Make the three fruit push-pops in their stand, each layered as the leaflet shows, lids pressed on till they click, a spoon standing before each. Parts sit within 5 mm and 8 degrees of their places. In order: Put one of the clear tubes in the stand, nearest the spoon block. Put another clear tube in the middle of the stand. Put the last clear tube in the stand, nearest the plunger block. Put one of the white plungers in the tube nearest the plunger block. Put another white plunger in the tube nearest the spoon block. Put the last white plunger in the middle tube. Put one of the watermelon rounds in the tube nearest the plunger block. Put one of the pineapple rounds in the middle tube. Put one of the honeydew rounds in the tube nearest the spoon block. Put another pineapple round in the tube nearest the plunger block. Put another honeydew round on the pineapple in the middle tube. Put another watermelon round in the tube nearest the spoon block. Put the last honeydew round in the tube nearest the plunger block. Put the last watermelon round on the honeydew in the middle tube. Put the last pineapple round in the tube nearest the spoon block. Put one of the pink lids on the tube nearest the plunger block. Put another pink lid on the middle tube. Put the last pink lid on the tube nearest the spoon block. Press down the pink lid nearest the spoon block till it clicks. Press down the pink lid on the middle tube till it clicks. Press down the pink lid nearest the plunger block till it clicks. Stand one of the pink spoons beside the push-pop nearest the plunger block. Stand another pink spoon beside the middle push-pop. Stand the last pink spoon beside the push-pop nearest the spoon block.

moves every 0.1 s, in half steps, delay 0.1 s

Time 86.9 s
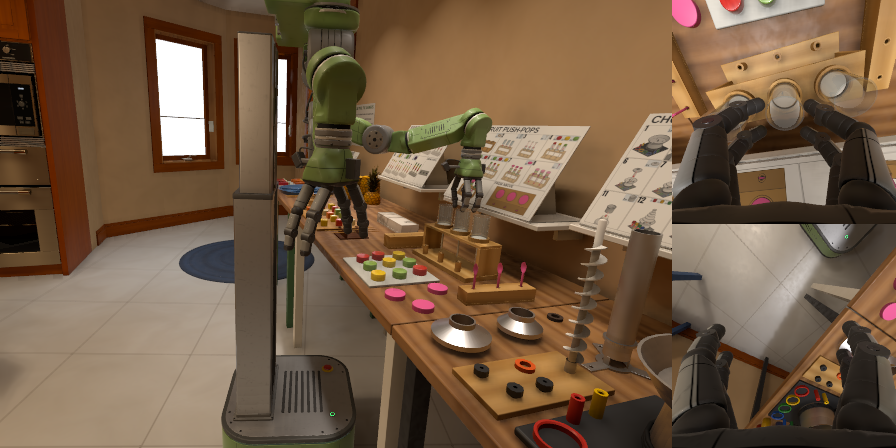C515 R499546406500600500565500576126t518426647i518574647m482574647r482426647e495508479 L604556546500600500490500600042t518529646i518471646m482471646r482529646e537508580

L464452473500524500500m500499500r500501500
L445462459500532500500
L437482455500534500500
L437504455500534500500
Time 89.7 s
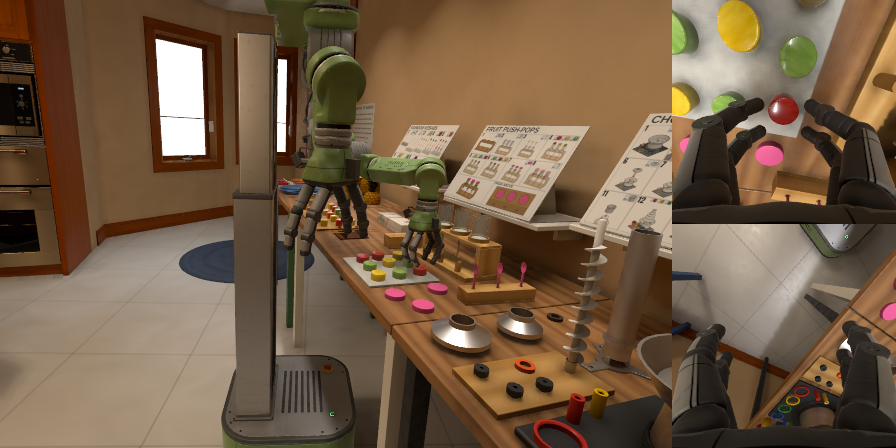C515 R499546406500600500565500576126t518426647i518574647m482574647r482426647e495508479 L567593517500600500588500548044t518530646i518470646m482470646r482530646e515523573

L497526502i500503500m500504500r500496500
L498514501t500496499i500506499m500507499r500493499
Lt500500501i500500501m500501500r500499500
Lt500500501i500500501
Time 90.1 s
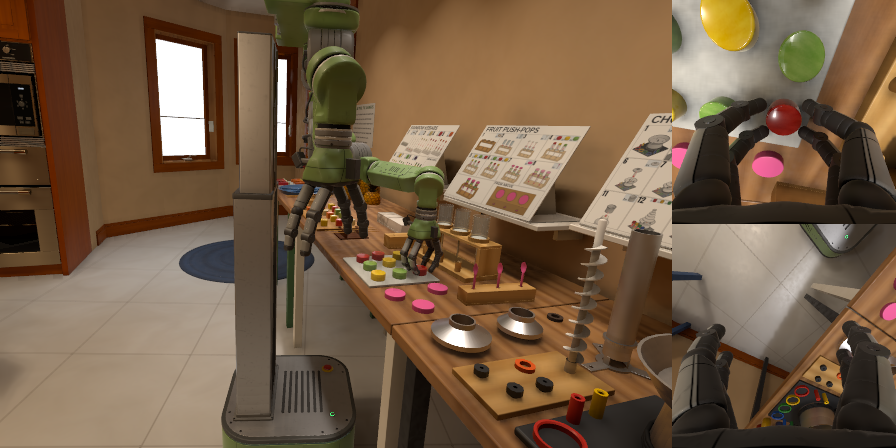C515 R499546406500600500565500576126t518426647i518574647m482574647r482426647e495508479 L567598517500600500588500548037t518527646i518474646m482475646r482525646e515524573

Lr500503501
Lt500497500i500503500m500502500r500498500
Lt500492500i500508500m500508500r500491500
Lt500498500i500503500m500502500r500498500
Lt500495498i500508498m500507498r500493498
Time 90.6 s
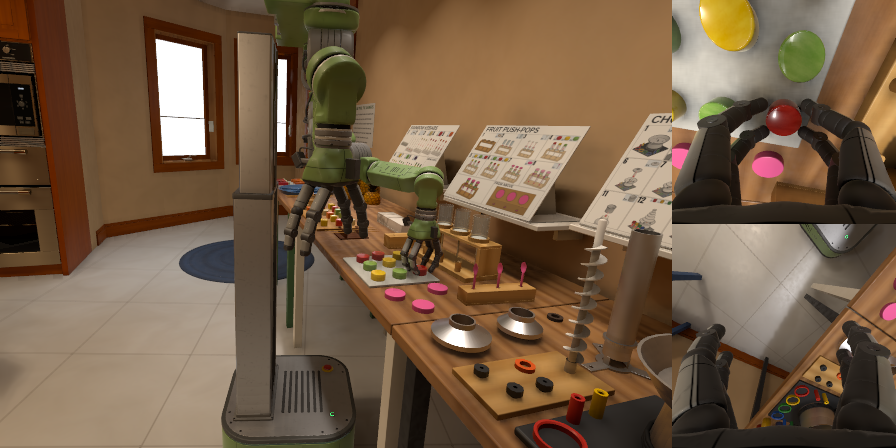C515 R499546406500600500565500576126t518426647i518574647m482574647r482426647e495508479 L567598517500600500588500548033t518524647i518476647m482476646r482524647e515524573

Lt500495500i500504500m500503500r500497500
Lt500496500i500505500m500503500r500496500
Lt500499500i500503499m500501500r500498500
Lt500499498i500506497m500505498r500496498
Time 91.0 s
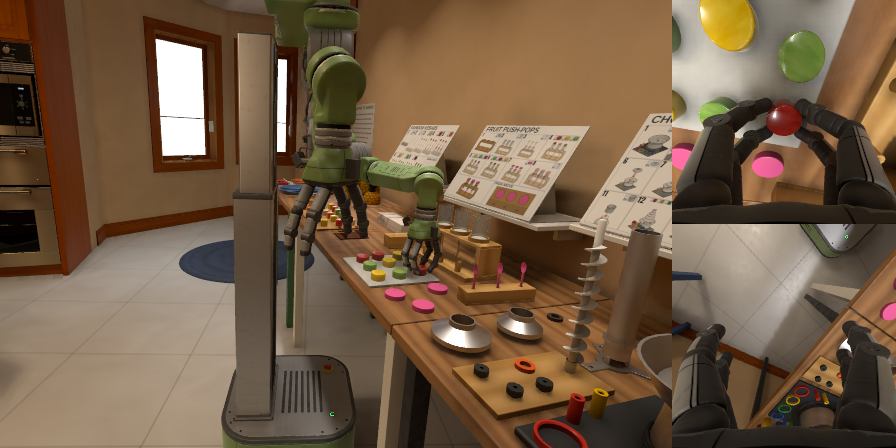C515 R499546406500600500565500576126t518426647i518574647m482574647r482426647e495508479 L567598517500600500588500548025t518520647i518479647m482479646r482520647e515524573

Lt500499499i500504498m500504499
Lt500498499m500503499r500497499
hold
hold
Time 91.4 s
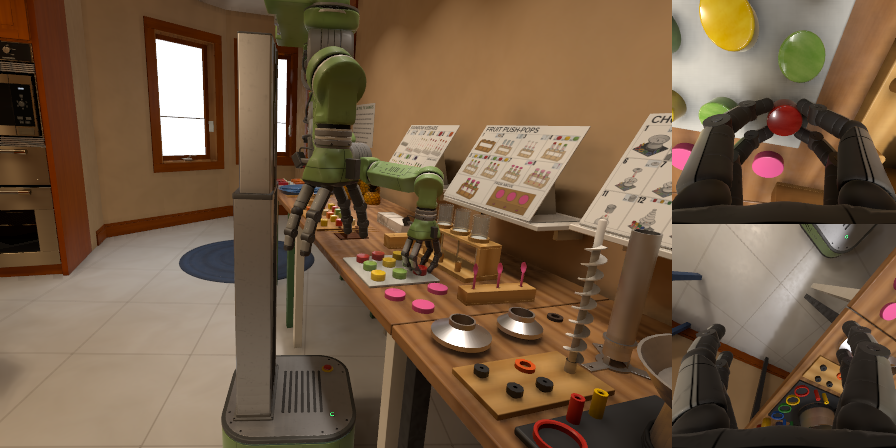C515 R499546406500600500565500576126t518426647i518574647m482574647r482426647e495508479 L567598517500600500588500548025t518521646i518480646m482480646r482520646e515524573

L500476504500498500500r500496499
L503450508500496500500
L510426520500490500500
L515416533500484500500t500497499i500504499m500503499r500495498
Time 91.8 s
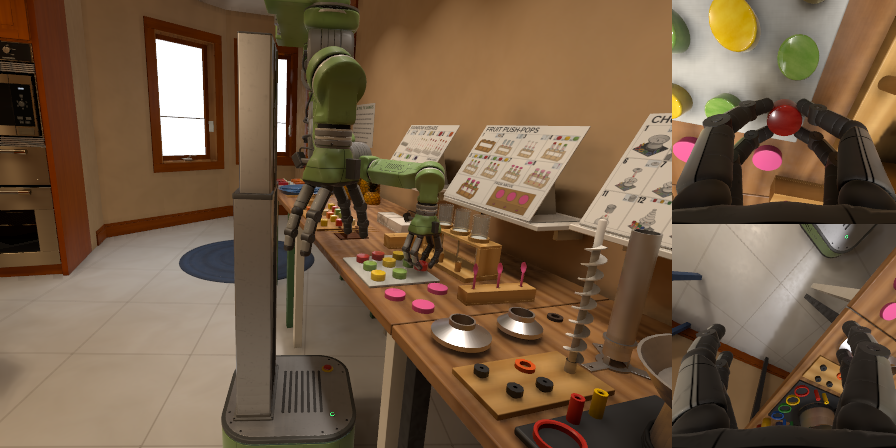C515 R499546406500600500565500576126t518426647i518574647m482574647r482426647e495508479 L567593517500600500587500549025t518521646i518480646m482480646r482520646e515523574

L523412542500482500500m500504499
L528414551501480502500
L531418556501478502500
L534422559503476501500r500496499e517468515
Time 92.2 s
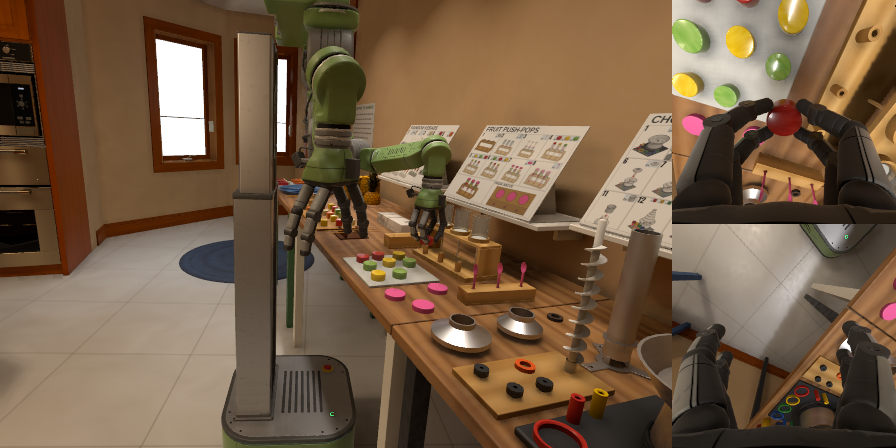C515 R498546406500600500565500576126t518426647i518574647m482574647r482426647e495508479 L572575526501600499580500560025t518521646i518480646m482480646r482520646e515520578

L536424563503474501500
L538428566501474502500
L538434570501476502500
L541438574503476501500
